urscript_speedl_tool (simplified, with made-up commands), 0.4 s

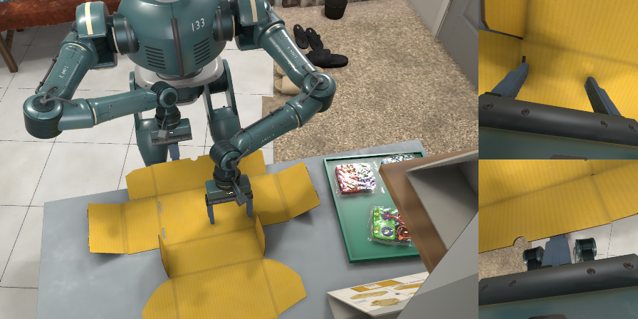R -192 1032 809, 7 94 -32, -98 0 -20, 0. L -32 1057 640, 4 98 -21, -98 0 -21, 91. Base. Camera 1824, -1 79 62, 100 1 0

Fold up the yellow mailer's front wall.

right: speedl(in_tool([0.165, 0.022, -0.033, 0.00, 0.00, 0.00]), a=5)
right: rq_move(255)
left: speedl(in_tool([0.000, -0.002, 0.000, 0.00, 0.00, 0.00]), a=5)
left: rq_move(45)
set_base([0.000, 0.000, 0.000])
